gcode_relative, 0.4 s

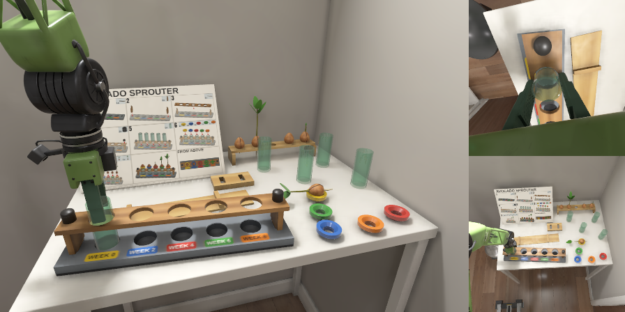R 689 105 93, 0 0 -100, 85 53 0, 43. Base. Camera 323 -251 402, 89 21 -40, 23 -97 -1

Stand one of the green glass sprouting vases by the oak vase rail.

G91 G1 X-0.6 Y-0.3 Z-3.0 A0.0 B0.0 C0.0 S31.2
